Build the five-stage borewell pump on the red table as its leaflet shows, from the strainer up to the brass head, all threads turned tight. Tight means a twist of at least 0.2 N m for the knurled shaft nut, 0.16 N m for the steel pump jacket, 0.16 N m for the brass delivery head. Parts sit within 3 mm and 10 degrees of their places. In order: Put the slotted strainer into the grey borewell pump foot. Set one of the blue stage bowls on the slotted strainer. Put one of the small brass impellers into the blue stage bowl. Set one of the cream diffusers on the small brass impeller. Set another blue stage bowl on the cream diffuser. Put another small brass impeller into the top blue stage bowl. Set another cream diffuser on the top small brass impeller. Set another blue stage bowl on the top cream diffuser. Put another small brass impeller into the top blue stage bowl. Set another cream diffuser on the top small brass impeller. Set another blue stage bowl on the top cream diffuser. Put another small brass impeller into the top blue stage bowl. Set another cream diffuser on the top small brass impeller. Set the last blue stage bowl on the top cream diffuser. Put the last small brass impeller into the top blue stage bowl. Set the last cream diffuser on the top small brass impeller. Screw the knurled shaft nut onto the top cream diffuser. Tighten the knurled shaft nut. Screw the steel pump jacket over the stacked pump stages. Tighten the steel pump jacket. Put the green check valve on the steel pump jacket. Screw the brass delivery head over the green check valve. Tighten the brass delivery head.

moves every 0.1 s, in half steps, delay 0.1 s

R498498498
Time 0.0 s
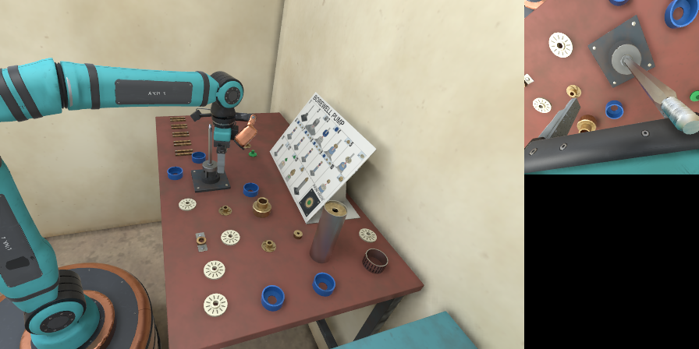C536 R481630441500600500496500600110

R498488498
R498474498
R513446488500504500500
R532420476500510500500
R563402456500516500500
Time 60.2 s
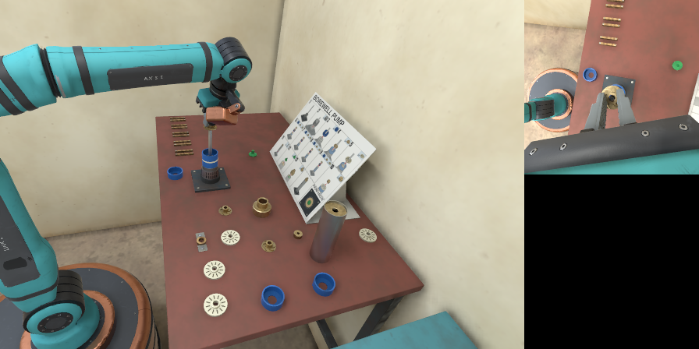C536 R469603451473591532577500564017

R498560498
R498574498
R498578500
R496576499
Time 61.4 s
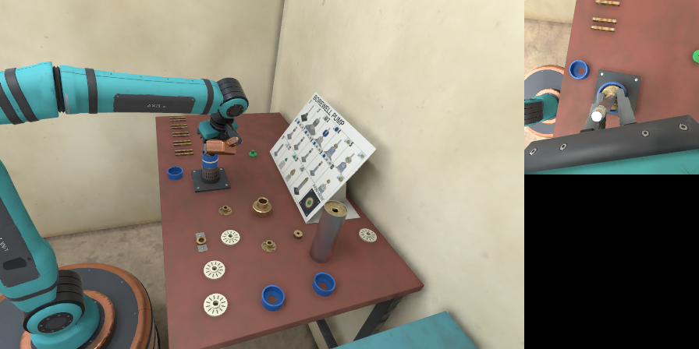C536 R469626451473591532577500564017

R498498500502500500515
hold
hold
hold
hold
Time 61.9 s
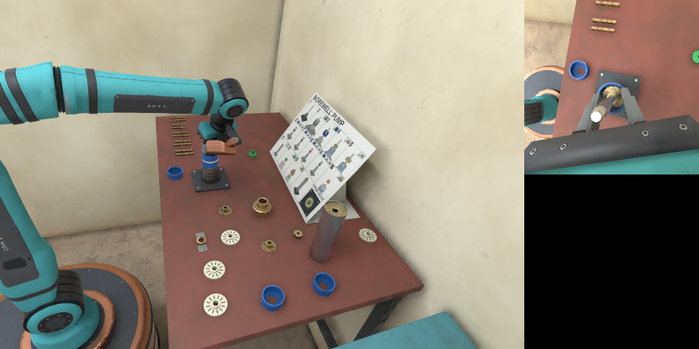C536 R469626451473591532577500564032

hold
R499482496
R500468490
R511452461
R523446425500498500500
R537456387500496500500
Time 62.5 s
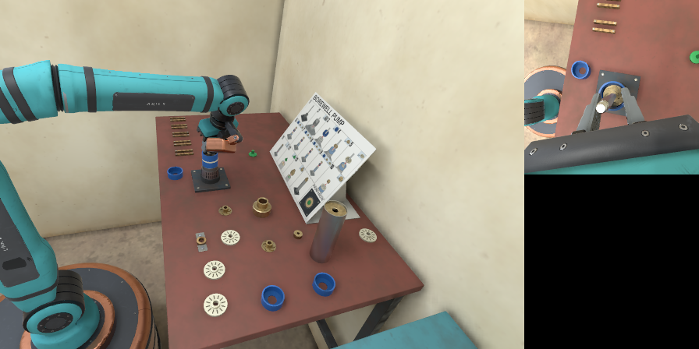C536 R470623449472590533577500564032

R545474358500494500513
R550496345500494500500
R552512337500494500531
R552530337500494500500
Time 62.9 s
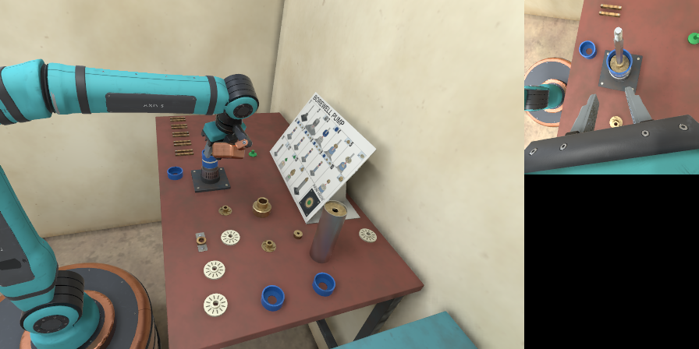C536 R477618431472590532575500566045

R551542341500492500509
R550560345
R549574353500492502500
R540592372
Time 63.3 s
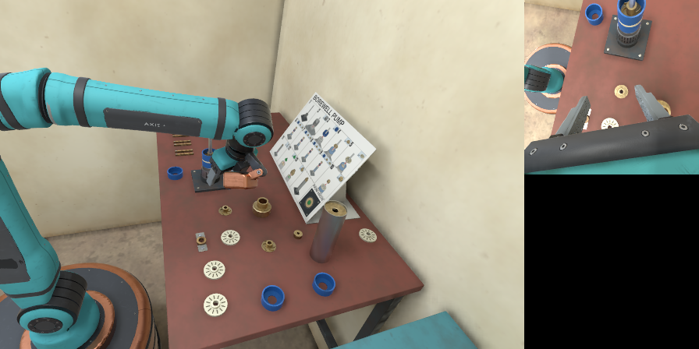C536 R485623406470590532573499569074

R533602395498494500500
R522596429
R511576457
R504548480
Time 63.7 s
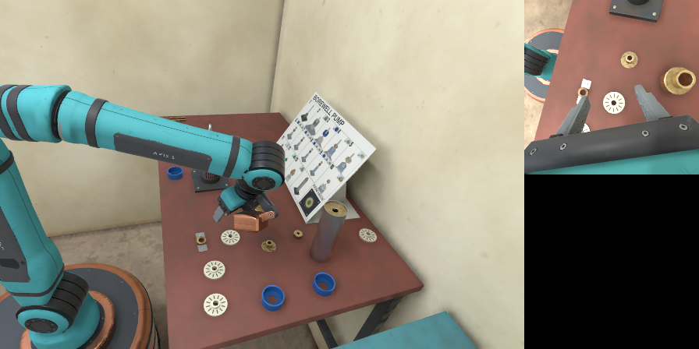C536 R492638389469590532571500571074

hold
hold
hold
R498500500500500500500
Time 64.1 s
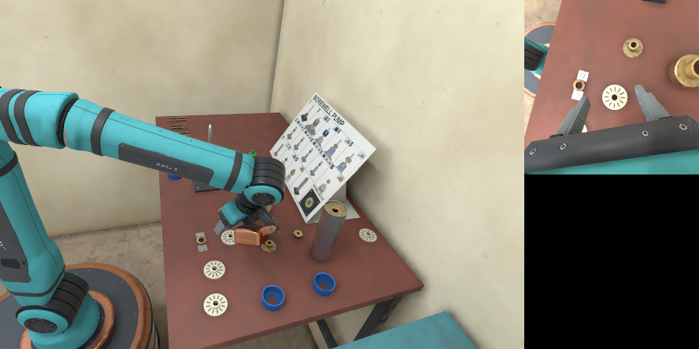C536 R492644386469590531570500571074

hold
R498500500
R498512500
R498526502
R498544502
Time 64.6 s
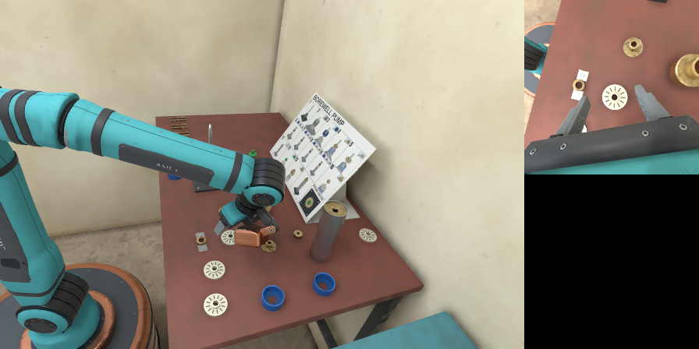C536 R492644386469590531570500571074

R498556502
R498552500
R498540500
hold
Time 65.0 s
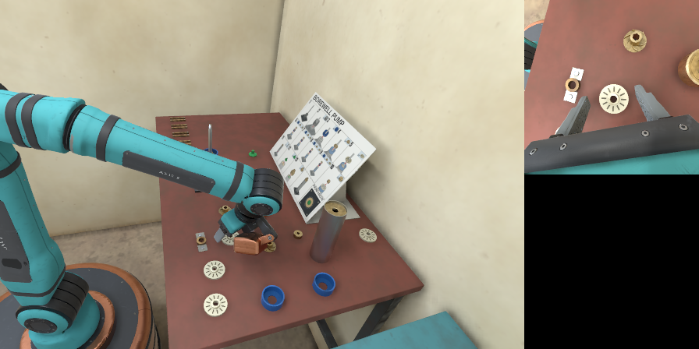C536 R492652386469590531570500571074

R498510500
hold
hold
R498498500500500500472
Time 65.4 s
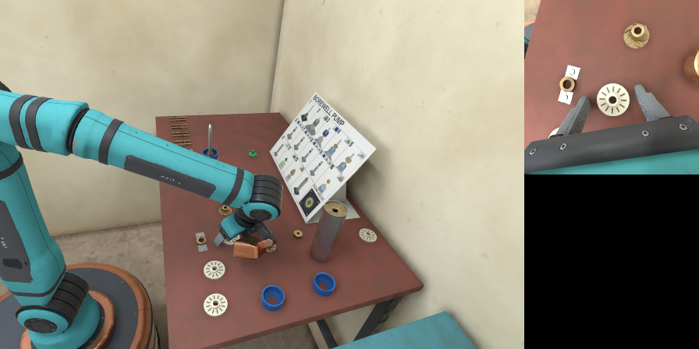C536 R492655386469590531570500571074

hold
hold
hold
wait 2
R500484500
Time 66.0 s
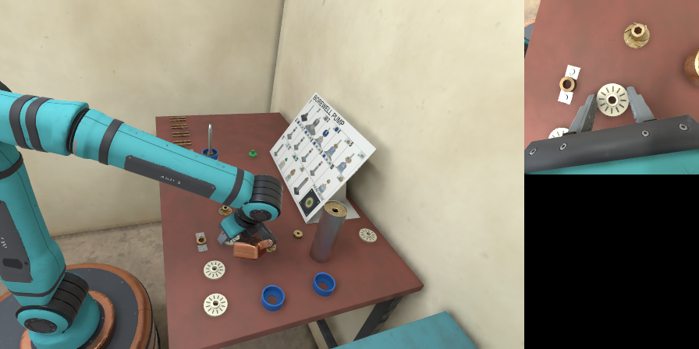C536 R492655386469590531570500571049

R497464503
R495430515
R487400530
R480378553
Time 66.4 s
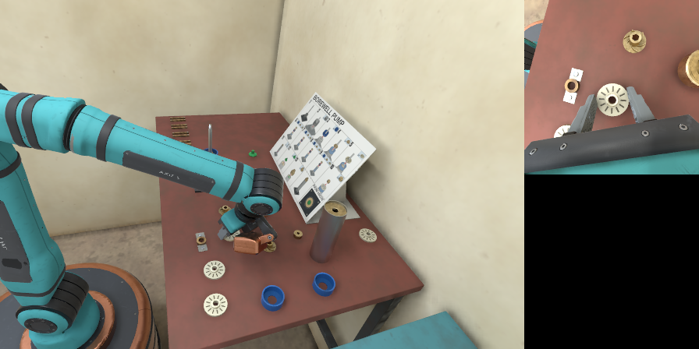C536 R492650387469590531570500571049

R472368574
R465368595
R460372608
R456378617
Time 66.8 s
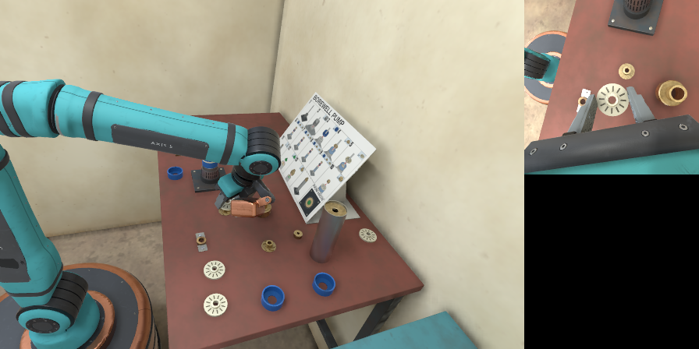C536 R488630399469590530570500571049

R455384623
R452390627
R451396631
R450404636
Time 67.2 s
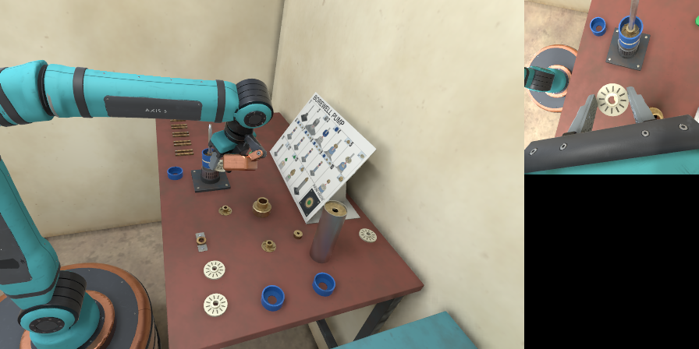C536 R481612417469590530570500571049

R449410638
R449424638
R450438632
R460466608
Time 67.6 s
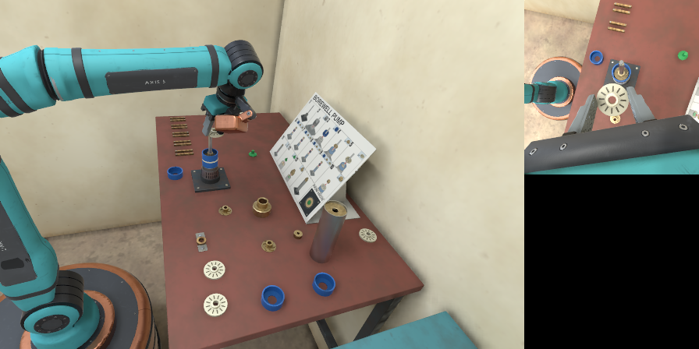C536 R474600436469590530570500571049

R471490576
R485504542
R492506519
hold
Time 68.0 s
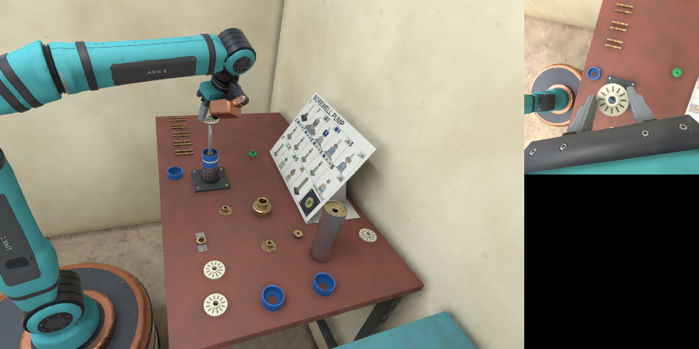C536 R469597450469590531570500571049

hold
hold
hold
R498510498
R498520498
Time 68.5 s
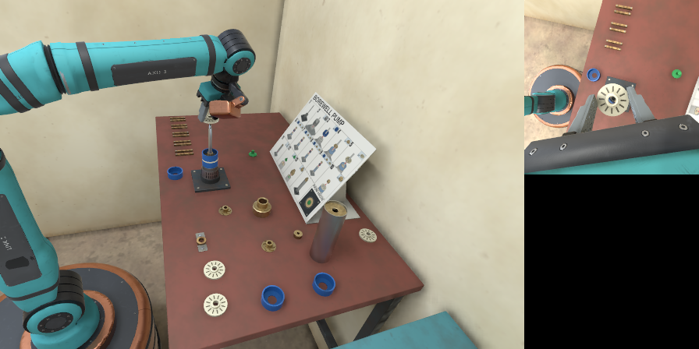C536 R469597451469590531570500571049

R498530498
R497532497
R497532497
R498532500
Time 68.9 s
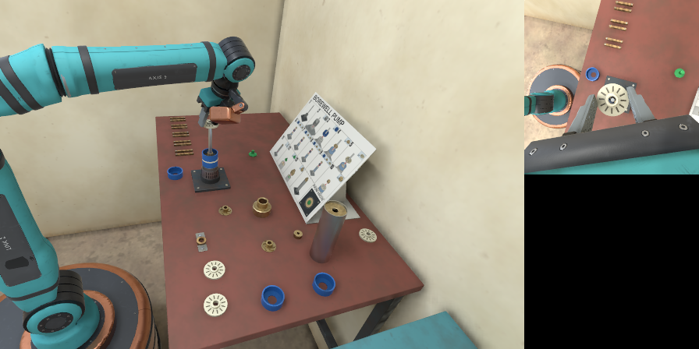C536 R469602451469590531570500571049

R498538500
R498548500
R498564498
R497576497
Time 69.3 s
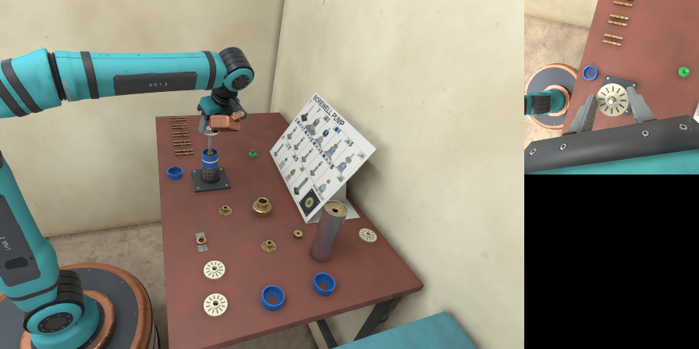C536 R469608451469590531570500571050

R498582498
R498580498
R498566498
R498548498
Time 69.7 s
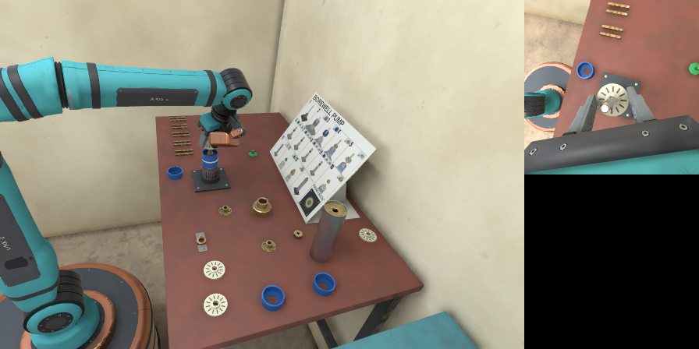C536 R469621451468590531570500571049

R497526497
hold
R498502500
hold
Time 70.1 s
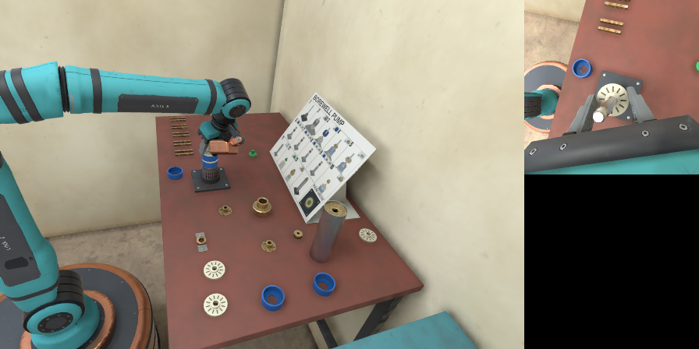C536 R469626451469590531570500571049

hold
R498498498500500500517
hold
hold
hold
